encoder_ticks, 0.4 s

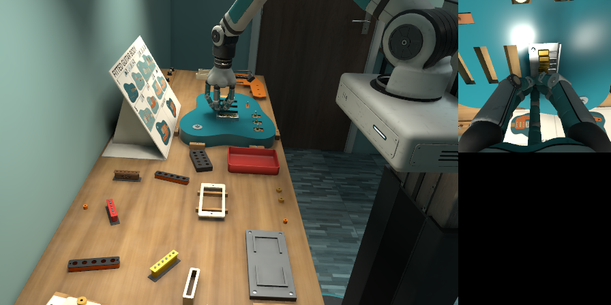R joints 56 58 81 0 41 -85, 404 -513 71, 1 0 -100, 88 48 0, 8, tips 0 -11 147, 12 -5 147, 9 7 145, -7 11 146, -11 -2 146. Torso joints 830. Base. Camera 527 747 600, -12 -87 -49, -99 9 7
2688,2710,2965,2051,2514,1083,8,0,-11,147,12,-5,147,9,7,145,-7,11,146,-11,-2,146,830,0,0,2048

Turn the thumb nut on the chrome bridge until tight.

2686,2716,2962,2045,2509,1657,0,0,-6,144,3,-1,142,2,3,142,-3,5,142,-3,-1,142,830,0,0,2048
